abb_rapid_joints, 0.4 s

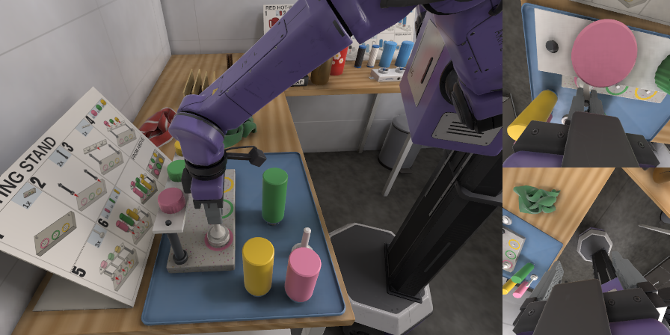R joints 154 34 59 105 105 110 -135, 393 -118 380, 0 0 -100, -41 -91 0, 94. L joints 145 29 -10 93 -8 -56 26, 498 446 113, 0 0 -100, 35 -94 0, 13. Torso joints 743. Camera 317 741 529, 25 -71 -66, -95 -32 -1
T_ROB_R: MoveAbsJ [154.4,33.7,59.4,104.8,105.5,110.2,-135.3], vmax, fine, tool0;
T_ROB_R: g_MoveTo 94.0;
T_ROB_L: MoveAbsJ [144.6,28.6,-9.9,92.9,-8.1,-55.6,25.8], vmax, fine, tool0;
T_ROB_L: g_MoveTo 12.6;
Set_torso [742.6];

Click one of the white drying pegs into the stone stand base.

T_ROB_R: MoveAbsJ [153.9,32.9,59.3,103.8,105.5,110.3,-135.6], vmax, fine, tool0;
T_ROB_L: MoveAbsJ [141.3,29.2,-9.2,91.8,-8.7,-53.4,24.9], vmax, fine, tool0;
T_ROB_L: g_MoveTo 0.0;
